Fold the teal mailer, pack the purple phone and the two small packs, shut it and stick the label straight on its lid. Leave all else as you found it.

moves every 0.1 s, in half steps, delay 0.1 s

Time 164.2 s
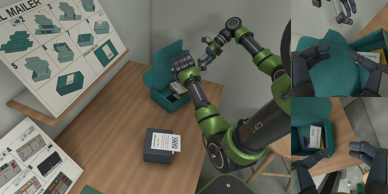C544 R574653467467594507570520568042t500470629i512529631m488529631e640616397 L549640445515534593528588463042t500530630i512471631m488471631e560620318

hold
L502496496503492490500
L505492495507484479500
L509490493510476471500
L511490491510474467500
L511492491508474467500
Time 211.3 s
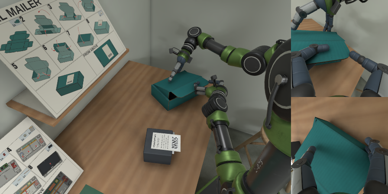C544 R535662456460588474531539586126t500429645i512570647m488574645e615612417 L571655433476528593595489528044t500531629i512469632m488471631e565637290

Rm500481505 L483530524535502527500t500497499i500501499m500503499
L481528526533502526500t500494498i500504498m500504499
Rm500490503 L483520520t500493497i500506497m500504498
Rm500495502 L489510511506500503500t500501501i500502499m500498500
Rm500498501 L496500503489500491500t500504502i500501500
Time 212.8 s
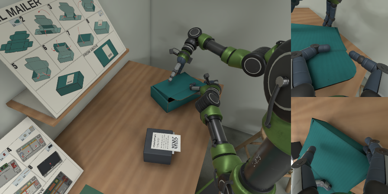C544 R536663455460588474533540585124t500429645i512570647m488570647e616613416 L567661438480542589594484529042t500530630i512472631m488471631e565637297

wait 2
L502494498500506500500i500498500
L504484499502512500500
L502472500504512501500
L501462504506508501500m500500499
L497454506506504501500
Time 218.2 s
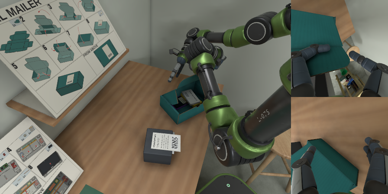C544 R535663455460588474533540585124t500429645i512570647m488570646e610581424 L574635427524591533581463546043t500530630i512471631m488471631e562613319

Lm500501500
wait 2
R501492496504502497500 L500502498507504505500
R499486492511504493500 L502504500515506510500i500499500
R498478488519506490500 L502512498526504517500
R496474483524508489500 L504518499534502520500
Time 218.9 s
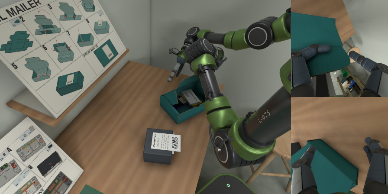C544 R535662455462590477535537586124t500429645i512570647m488570646e612584421 L574635427521591537583464543042t500530630i512471631m488471631e562613317

R496472485526510487500 L504524499539500523500
R496472485524512487500 L504526502541498523500
R498476488520510488500 L501528508541496525500
R497482492515506492500 L498530512541496525500m500500499
R499488496 L496530518541496525500
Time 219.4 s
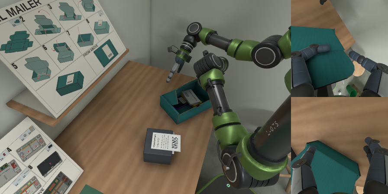C544 R535657453469595495543519588124t500429645i512570647m488570646e617596408 L574640429505580560588468534043t500530630i512470631m488471631e565615305

R500494498504502499500 L495528520541494525500
L493526523543494528500
L492524527543494528500i500501500m500500501
L491522527541496527500
L491518525537496525500
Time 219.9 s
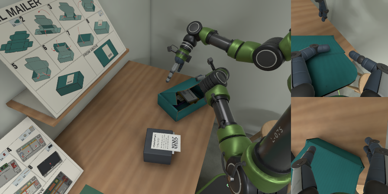C544 R535656452470596498545516588124t500429645i512570647m488570646e617598406 L572645434489558580593477530043t500530630i512470631m488471630e565615298

R502500496 L491514521531498522500
R503502492 L492510517524498517500
R505504491 L497504512519498512500
R505504491
L500498502508500503500
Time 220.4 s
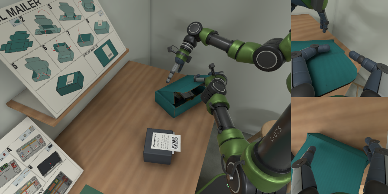C544 R535657452470595498545516588124t500429645i512570647m488570646e618598405 L570648438480540589595484528042t500530630i512471631m488471631e565615298

hold
R502500498 Lm500500499
hold
hold
R506500485500498500500
R510500471
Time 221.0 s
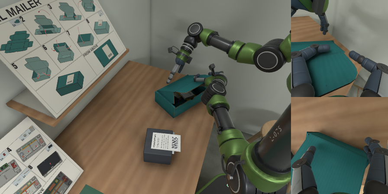C544 R535657451470595498545516588124t500429645i512570647m488570646e618599405 L570648439480539590595484528042t500530630i512471631m488471630e565615298

R511502459
R512502457500498500500
R510506469496496503500
R508508485491496505500
R508510497487496506500
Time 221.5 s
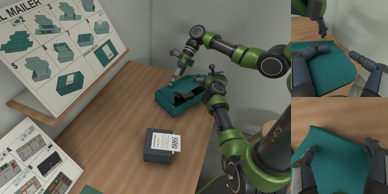C544 R537658445470595497543516589124t500429645i512570647m488570646e621602400 L570648438480539590595484528043t500530630i512471631m488471630e565615298

R508512499485494506500 Lm500501501
R506508499489496505500
R504506499494496503500 L502498498
L505496495m500501500
L507494491
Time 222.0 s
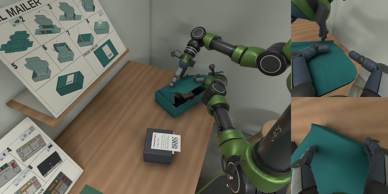C544 R538659445466593489540525588125t500428645i512570647m488571646e621601403 L570648438479539590595484528043t500530630i512471631m488471631e565615298

Rt500500501m500500501 L514488482
L519482474
L527478465
Rm500499500 L529476459
L532474456
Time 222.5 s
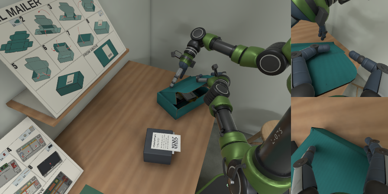C544 R538660445466593488539526588126t500428646i512570647m488571647e621601403 L573646435480539590595484528042t500530630i512471631m488471631e565615294

L532472454
L534474456
L532474458
Rt500500499 L527478465
L522482471m500500499
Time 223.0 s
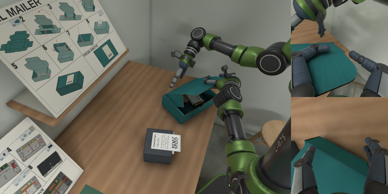C544 R538660444466593488539526588125t500428646i512570647m488570647e621601403 L579641426480539590595484528042t500530630i512471631m488472631e563614286

Lm500499499
hold
L502496496
hold
hold
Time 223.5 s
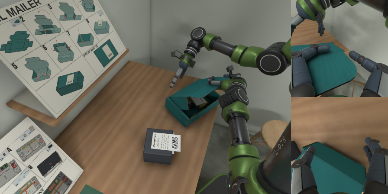C544 R538660445466593488539526588125t500428645i512570647m488570647e621601403 L582639423480539590595484528042t500530630i512471631m488471630e562613282

R502498512t500509500i500492500m500492500 L498500504
R502500529502502498500t500513500i500488500m500488500 L493504511
R502500549504502499500t500512500i500489500m500489500 L483512524
R502502563506502497500t500512500i500489500m500489500 L474518533m500500501
R501502575506502497500t500512500i500489500m500489500 L466526542
R502504579506502497500t500512500i500489500m500489500 L461526550
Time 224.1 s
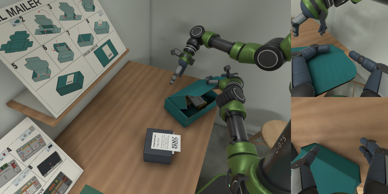C544 R538660451467594490540524588099t500442645i512558647m488558647e619598407 L580641426480539590595484528043t500530630i512471631m488470630e563614285

R503502573506502497500t500512496i500489498m500489498 L461528552i500500499
R504502565506502497500t500507498i500489495m500490495 L463528552502500502500
R502500551t500506495i500495498m500495498 L471530541505502505500m500502500
R502500534502502498500t500502500i500498500m500498500 L478530529511502507500
R502498518t500506498i500497500m500496500 L488534519519502512500
